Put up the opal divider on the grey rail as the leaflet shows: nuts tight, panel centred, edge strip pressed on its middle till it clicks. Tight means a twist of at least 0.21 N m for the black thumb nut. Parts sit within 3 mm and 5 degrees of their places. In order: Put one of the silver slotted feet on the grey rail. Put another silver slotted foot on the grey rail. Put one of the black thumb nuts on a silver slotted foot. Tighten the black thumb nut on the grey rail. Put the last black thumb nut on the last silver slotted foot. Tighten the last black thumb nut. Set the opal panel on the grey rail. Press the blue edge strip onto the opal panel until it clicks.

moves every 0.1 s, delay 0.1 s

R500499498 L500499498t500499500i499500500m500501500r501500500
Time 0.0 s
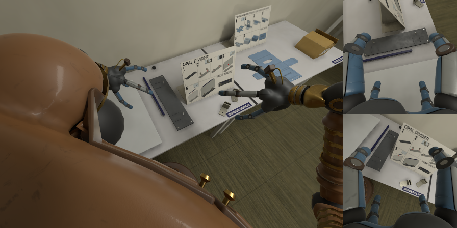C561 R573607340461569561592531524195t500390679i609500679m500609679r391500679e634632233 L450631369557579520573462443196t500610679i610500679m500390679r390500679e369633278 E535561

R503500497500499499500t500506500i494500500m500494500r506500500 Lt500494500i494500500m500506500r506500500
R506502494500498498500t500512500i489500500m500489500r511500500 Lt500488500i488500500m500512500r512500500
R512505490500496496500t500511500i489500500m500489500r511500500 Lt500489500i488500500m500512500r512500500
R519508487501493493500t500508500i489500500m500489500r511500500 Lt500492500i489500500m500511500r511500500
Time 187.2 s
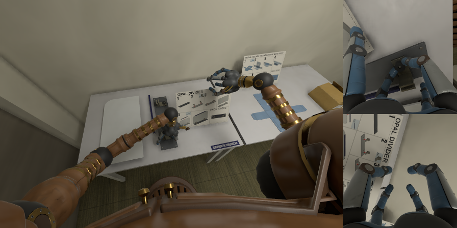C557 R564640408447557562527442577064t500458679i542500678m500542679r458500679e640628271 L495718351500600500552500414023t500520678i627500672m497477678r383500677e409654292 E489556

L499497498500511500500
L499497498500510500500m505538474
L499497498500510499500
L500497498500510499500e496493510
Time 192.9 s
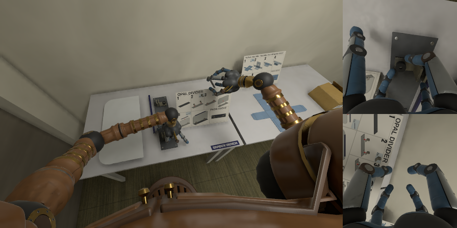C556 R564639408447557562527442577064t500458679i542500678m500542679r458500679e640628272 L496717351500600500455500411045t500532679i627500672m500468679r385500677e401640307 E489556

L498499500500485500500t500498500i519500485m500503499r470500481e503504496
L497499500500470500500t500494497i517500487m500509496r473500484
L497499500500464500500t500498499i515500487m500504499r477500484
L499499499500464500500t500501501m500498501e511517484
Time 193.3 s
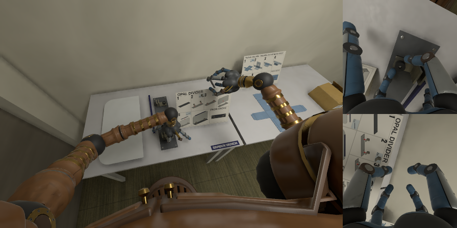C557 R564640408447557562527442577064t500458679i542500678m500542679r458500679e640628271 L495717351500600500483500401036t500528677i639500663m500473677r359500662e402643304 E489556

L500500499500464500500i505500496
L500500499500464500500i505500496r496500497
L500499498500464501500e513514484
L499499498501467501500i504500497r498500498
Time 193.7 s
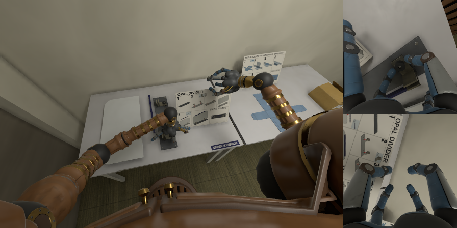C556 R564640408447557562527442577064t500458679i542500678m500542679r458500679e640628272 L495717351501600499539499408042t500531679i644500660m500469678r355500659e407651295 E489556

L499500499501480500500
hold
hold
hold
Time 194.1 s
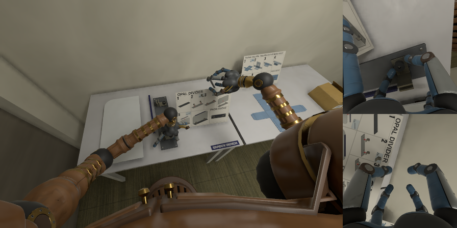C556 R564640408447557562527442577064t500458679i542500678m500542679r458500679e640628272 L495717351501600500560499420042t500531679i645500658m500469678r354500658e410655291 E489556

Lt500495500m500504500
L499499499500500500500
Lt500495500m500504500
Lt500495500m500505500
Lt500495500
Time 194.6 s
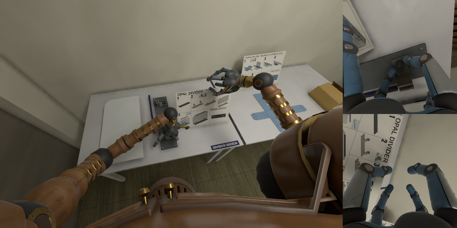C556 R564640408447557562527442577064t500458679i542500678m500542679r458500679e640628272 L495717351500600499560499420032t500525679i645500658m500473679r354500658e410655291 E489556

Lt500495500m500505500
Lt500499499m500502499
Lt500489494i499500501m500516492r504500503
Lt500479487i495500504m500530481r507500506
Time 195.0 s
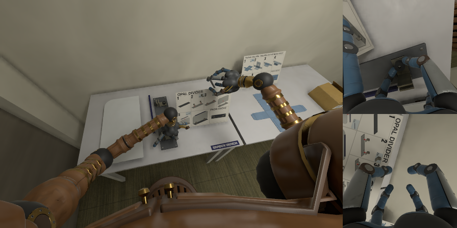C556 R564640408447557562527442577064t500458679i542500678m500542679r458500679e640628272 L495717351500600499560499420028t500522679i645500659m500475679r354500658e410655291 E489556

Lt500473482i492500507m500538473r508500506
Lt500474483i492500507r508500506
Li492500506r508500506
L500498499i492500506r508500505
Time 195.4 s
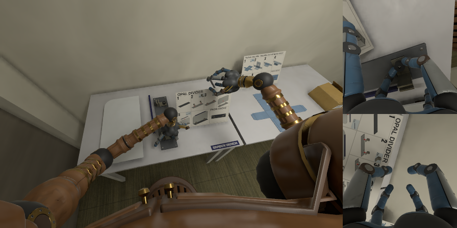C556 R564640408447557562527442577064t500458679i542500678m500542679r458500679e640628272 L495718351500600499560499420024t500520678i635500667m501477678r365500666e410655291 E489556

Lr508500505
Li499500501r508500505
Lr508500505
Lr509500505
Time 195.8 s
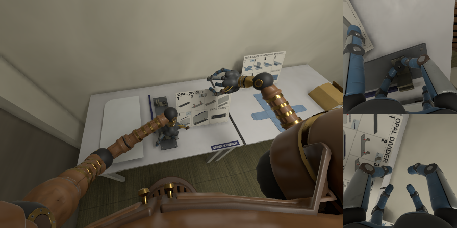C556 R564640408447557562527442577064t500458679i542500678m500542679r458500679e640628272 L495718351500600499560499420024t500520678i629500671m501477678r375500672e410655291 E489556

Lr508500504
hold
Lm499537475r504500502
hold
hold
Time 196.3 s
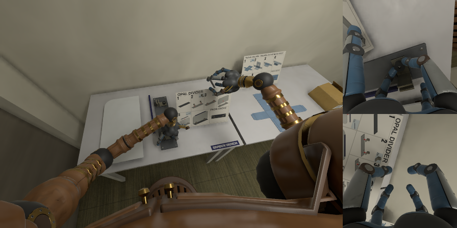C556 R564640408447557562527442577064t500458679i542500678m500542679r458500679e640628272 L495718351500600499560499420024t500520678i630500671m501477678r384500677e410655291 E489556

L500498499500504500500
L500498499500508500500
L500498499500510500500
L500498499500510500500e496494509
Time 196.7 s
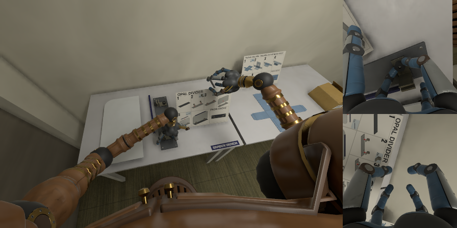C556 R564640408447557562527442577064t500458679i542500678m500542679r458500679e640628272 L495718351500600499553499415023t500520678i630500671m498477678r384500677e410654292 E489556

L500498498500510500500
L499498498500510500500i499500500m504537474
L499498499500510499500
L499498499500510499500i498500501m507537474
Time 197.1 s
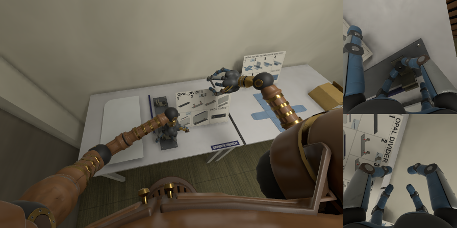C557 R564639408447557562527442577064t500458679i542500678m500542679r458500679e640628271 L496717351500600500539500408023t500519678i628500671m495477678r384500677e408652294 E489556

L499498498500510500500i494500503m509537474
L499498498500511500500
L499498498500511500500i495500503m511537474e497492510
L499498498500510500500t499476484i495500502m513537474
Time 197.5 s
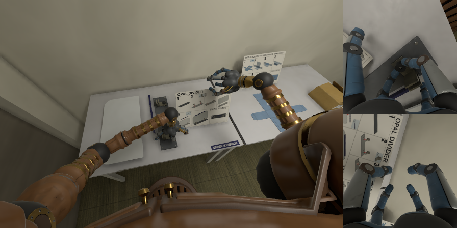C557 R564639408447557562527442577064t500458679i542500678m500542679r458500679e640628271 L496718351500600500524499403022t500519677i623500674m491478677r384500677e407651296 E489556

L499498499500511500500t499476485i496500502m515537474
L499498499500511500500t499476485i497500501m517537474
L499498498500511500500t498476485i497500501m518537474
L499498499500510500500t498476485i497500501m519537474
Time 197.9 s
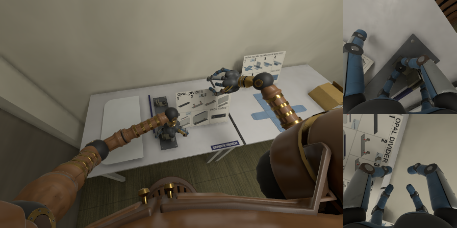C556 R564639408447557562527442577064t500458679i542500678m500542679r458500679e640628272 L496718351500600500508500400021t500519677i618500676m490478677r384500677e405648300 E489556

L499498499500507500500t498477485m520537474
Lt498476485m521537474
Lt497476485
Lt497476485m522536474
Lt497476484
Lt497476484m523537473
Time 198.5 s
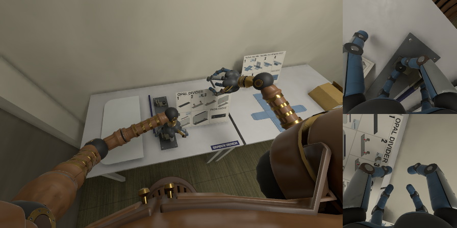C556 R564640408447557562527442577064t500458679i542500678m500542679r458500679e640628272 L496718351500600499503499400022t500519678i616500677m490478677r384500677e405647300 E489556

L499497499t496476484m523537473
Lt496476484m524537473
Lt496476484
Lt496476484
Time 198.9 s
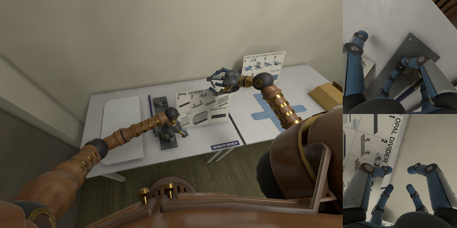C557 R564640408447557562527442577064t500458679i542500678m500542679r458500679e640628271 L496717351500600499503499400022t500519678i616500677m493478678r384500677e405647300 E489556

Lt496475484
Lt496475484m522537473
L499497498500504500500t496475484
L499497498500507500500t495475484
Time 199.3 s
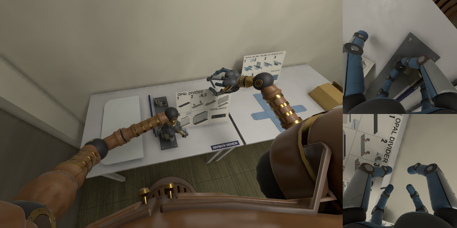C557 R564640408447557562527442577064t500458679i542500678m500542679r458500679e640628271 L496717351500600499502499400023t500520678i616500677m496478678r384500677e405647300 E489556

L500498498500510500500t495475484
L500498498500511500500t495475483m521537472e497492509
L500498498500511500500t495475483
L500498498500511500500t495475484m522537472
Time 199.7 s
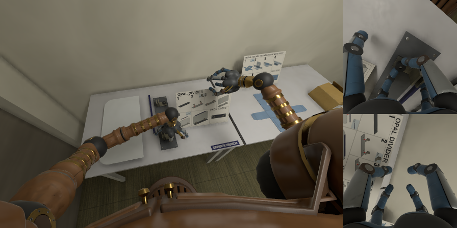C557 R564639408447557562527442577064t500458679i542500678m500542679r458500679e640628271 L496717351500600500490500400023t500520678i616500677m496478678r384500677e404646302 E489556

L500498498500511499500t495475484
L500498498500511499500t494475484
L499498498500509500500t494475483
Lt494475484
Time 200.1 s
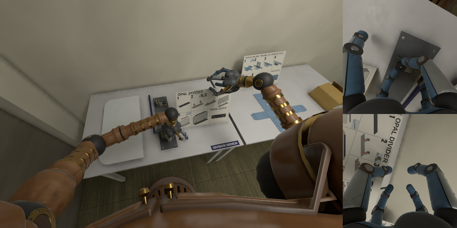C557 R564639408447557562527442577064t500458679i542500678m500542679r458500679e640628271 L496717351500600500477500403023t500520678i616500677m496477678r384500677e403644304 E489556

Lt494475484
Lt494475484
Lt494475484
L500498499500504500500t494475484
L500498498500508500500t494475484
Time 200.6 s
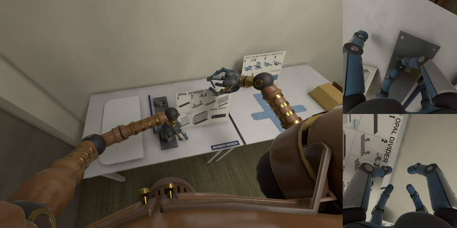C557 R564639408447557562527442577064t500458679i542500678m500542679r458500679e640628271 L496717351500600500475500403023t500520678i616500677m496477678r384500677e403643304 E489556

L500498498500511500500t494475483
L500498498500511499500t494475483
L500498498500511499500t494475483e497492508
L499498498500511500500t494475483
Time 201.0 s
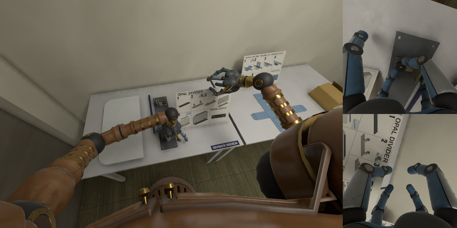C557 R564639408447557562527442577064t500458679i542500678m500542679r458500679e640628271 L496717351501600500464500407022t500520678i616500677m500479677r384500677e402642305 E489556

L497497502501509500500t500478485m487523484
Lt500480487m482500505
Lm487495509
Lt500479486m489498505
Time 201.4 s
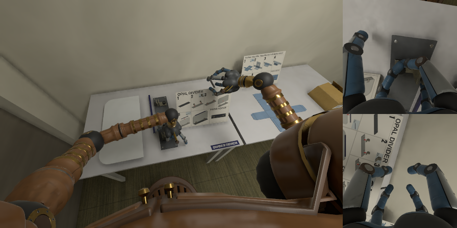C556 R564639409447557562527442577064t500458679i542500678m500542679r458500679e640628272 L496718350500600499454499411000t500513676i616500677m510512656r384500677e401640308 E489556

Lt500475485m490503503
Lt500474485
L499500499500500500500t500473484m489504501
Lt500472482m489506498
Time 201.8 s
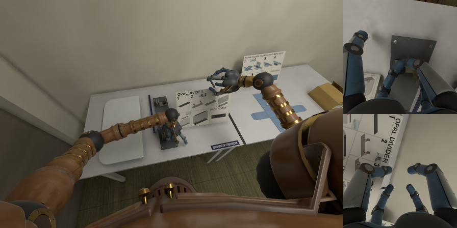C556 R564639409447557562527442577064t500458679i542500678m500542679r458500679e640628272 L496717349500600499454499411000t500511678i616500677m511513659r384500677e401640308 E489556

Lt500474483m489507497
L500499504t500474483m489508496
Lm489508495
Lt500501500m491486511
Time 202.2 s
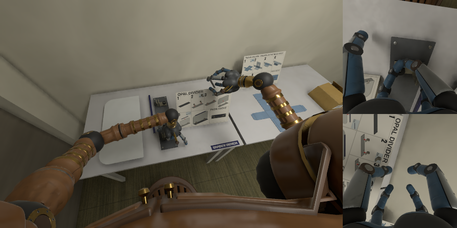C556 R564639409447557562527442577064t500458679i542500678m500542679r458500679e640628272 L497718348500600498454498411000t500508678i616500677m511513661r384500677e401640308 E489556

Lt500511503m491493503
Lt500512504
Lt500512503m490493502
Lt500512503m490493502
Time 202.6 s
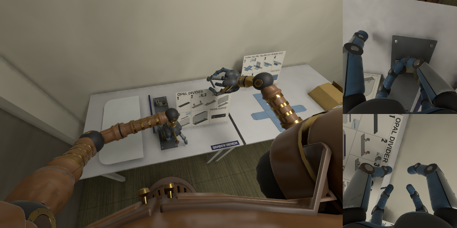C556 R564640408447557562527442577064t500458679i542500678m500542679r458500679e640628272 L497717349500600499454499411000t500516680i616500677m508509662r384500677e401640307 E489556

Lt500513502m495493502
Lt500512502m498492504
Lt500513501m499491505
Lt500513500m499490506
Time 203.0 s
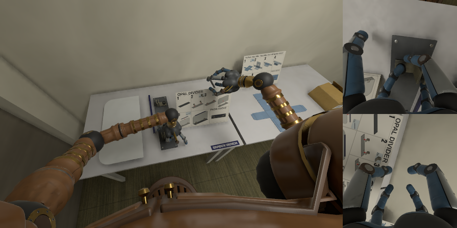C556 R564639408447557562527442577064t500458679i542500678m500542679r458500679e640628272 L497717349500600499454499411010t500532683i616500677m500502663r384500677e401640307 E489556

Lt500511498m498489507
Lt500507497m498487509
Lm499487509
Lm499487509
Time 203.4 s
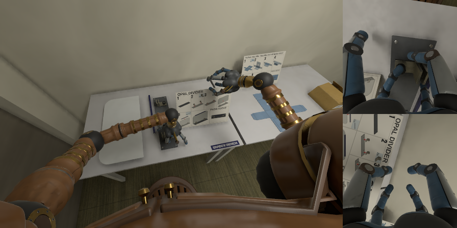C556 R564639408447557562527442577064t500458679i542500678m500542679r458500679e640628272 L497717349500600499454499411024t500543680i616500677m500500663r384500677e401640308 E489556

L498500501t500489499i523500486m501463517r477500486
L497497504501499500500t500489499m501456518
L497494506i520500487m501452518
L497493508501497500500i511500492m500455515r488500491
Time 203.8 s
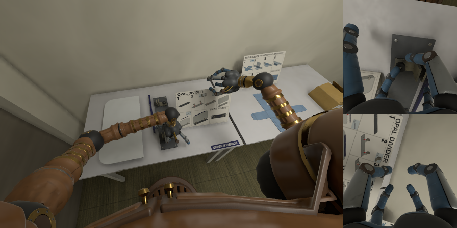C556 R564639409447557562527442577064t500458679i542500678m500542679r458500679e640628272 L496715351500600500454500411035t500533679i638500664m501478673r363500665e401639308 E489556

L497494508501491500500i508500494m500461511r491500493
L498495503501482500500i505500496m499502500
L499497499501474500500m499518496e506511490
L499499498500471500500i501500499m500521496
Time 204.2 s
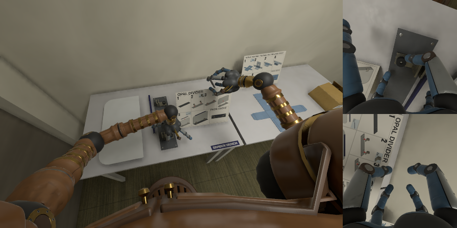C557 R564639408447557562527442577064t500458679i542500678m500542679r458500679e640628271 L495713352500600501478501402058t500533679i645500658m500455682r355500658e402642305 E489556

L499499499500471500500m500512497
L499499499500471500500
L499499499501470500500e510512488
L499500499501470500500
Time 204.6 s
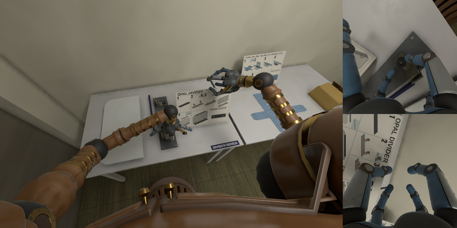C556 R564639408447557562527442577064t500458679i542500678m500542679r458500679e640628272 L495713353501600500518500402047t500533679i646500658m500467679r355500658e405648300 E489556

L499500499500472500500
L499500498500476500500
L500499499501481500500e508506494
L499499499500490500500
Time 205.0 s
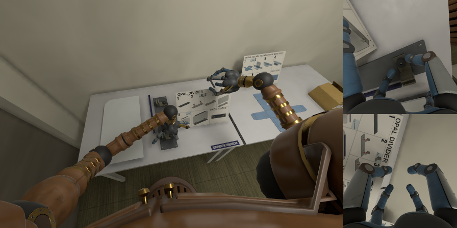C556 R564639408447557562527442577064t500458679i542500678m500542679r458500679e640628272 L495713352501600500556500417047t500533679i646500658m500467679r355500658e409653293 E489556

hold
hold
L500499499501500500500
hold
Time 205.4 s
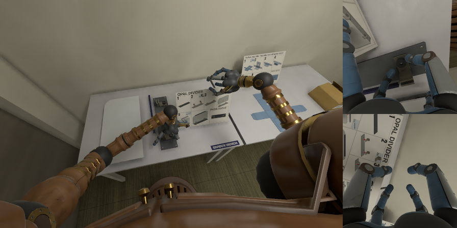C556 R564639408447557562527442577064t500458679i542500678m500542679r458500679e640628272 L495713353501600500561500420047t500533679i646500658m500467679r355500658e410654293 E489556

hold
L499500498
Lt500499500m500501500
L499502499t500497499i499500501m500505498
L499505499t500499500i501500500m500501500
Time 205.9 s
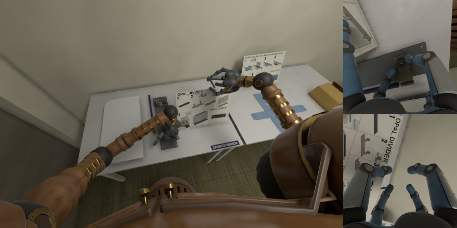C556 R564639408447557562527442577064t500458679i542500678m500542679r458500679e640628272 L495713353501600501561500421045t500532679i646500658m500467679r355500658e410654292 E489556

L499507498t500497499i499500501m500505498
L499508498t500501501i500500499m500499501
L500506499t500497499i499500501m500504499
Lt500500501i504500497m500499501
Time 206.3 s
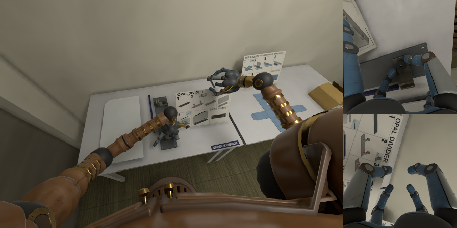C556 R564639408447557562527442577064t500458679i542500678m500542679r458500679e640628272 L495717352500600501561500420041t500531679i643500660m500470678r355500658e410655291 E489556

L499499499m500499501
Li502500498
Lt500501500
Li501500499
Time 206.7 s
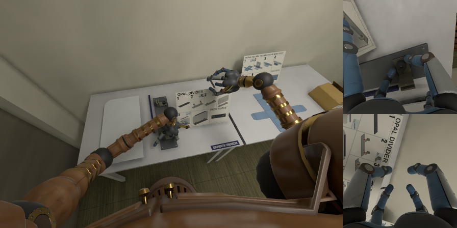C556 R564639408447557562527442577064t500458679i542500678m500542679r458500679e640628272 L495717352501600501561500420041t500530679i645500659m500470679r355500658e410655291 E489556

hold
L499500499i503500497
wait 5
Lt500495500i502500498m500505500
hold
Lt500494500m500506500
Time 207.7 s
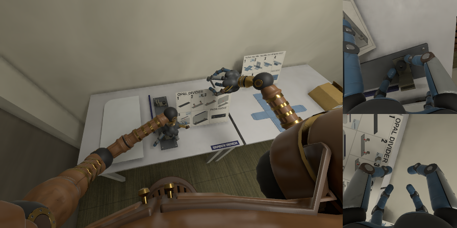C556 R564639408447557562527442577064t500458679i542500678m500542679r458500679e640628272 L495717352501600501561500420040t500530679i643500660m500471679r355500658e410655291 E489556

Lt500495500i503500497m500506500
Lt500494500m500506500
Lt500500499m500506499
L499500499t500494497m500508496
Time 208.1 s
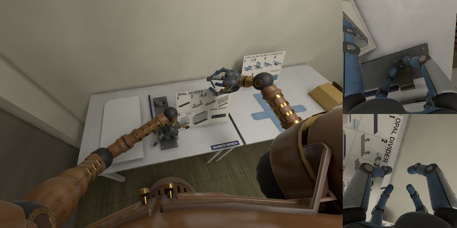C556 R564639408447557562527442577064t500458679i542500678m500542679r458500679e640628272 L495717352501600501561500420027t500524680i642500661m500477680r355500658e410655291 E489556

Lt500483491i501500499m500522487r505500504
Lt500473484i497500503m500534476r508500506
Lt500471482i493500505m500538472r508500506
Li492500506r508500506
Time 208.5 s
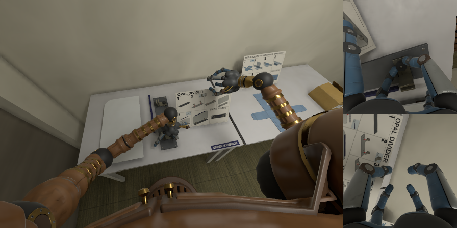C556 R564639408447557562527442577064t500458679i542500678m500542679r458500679e640628272 L495717352501600501561500421023t500522679i639500663m500479679r360500663e410655291 E489556

Li492500506r508500506
Li492500505r508500505
Li494500504r508500505
Lr508500505
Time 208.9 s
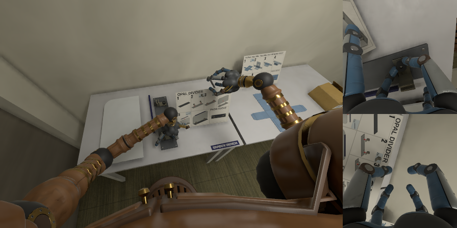C556 R564639408447557562527442577064t500458679i542500678m500542679r458500679e640628272 L495717352501600501561500421023t500522679i630500670m500480679r369500669e410655291 E489556

Li496500502r508500505
Li497500502r509500504
Li497500502r507500504
Li497500501r506500503
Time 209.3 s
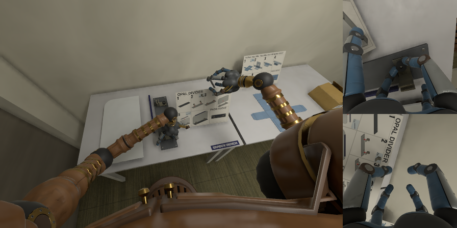C556 R564639408447557562527442577064t500458679i542500678m500542679r458500679e640628272 L495717352501600501561500421023t500522679i625500673m500480679r381500675e410655291 E489556

Li499500500
Li499500500
Li497500501
hold
L499499498500503500500i496500502
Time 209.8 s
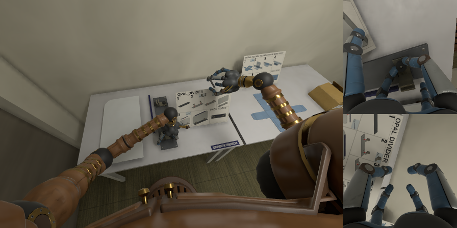C556 R564639408447557562527442577064t500458679i542500678m500542679r458500679e640628272 L495717352501600501561500421023t500522679i622500675m500480679r384500677e410655291 E489556

L499498496499508501500i496500502
L499498495499510501500
L499498495499511500500
L499498495500511500500e495494508
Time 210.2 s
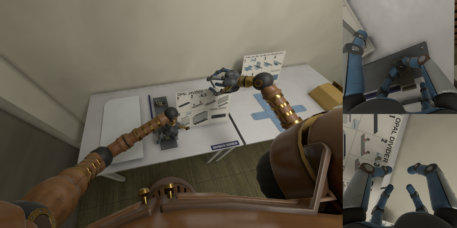C557 R564640408447557562527442577064t500458679i542500678m500542679r458500679e640628271 L495717352500600500553500415023t500522678i617500677m498479679r384500677e409654292 E489556

L498498495500511500500t500474483i499500500m504539472
L498498496499511500500
L498498496499511500500
L498498496499511500500
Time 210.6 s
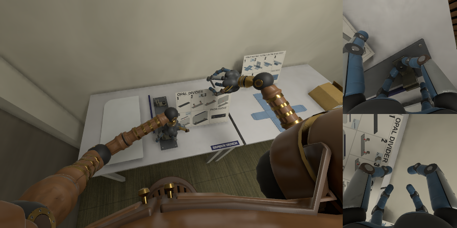C557 R564639408447557562527442577064t500458679i542500678m500542679r458500679e640628271 L496717352500600500538500408023t500521678i615500677m496479679r384500677e407651295 E489556

L497498496499511500500m508539472
L497498496499511501500
L496498496499512501500
L496498496500512500500e496492509
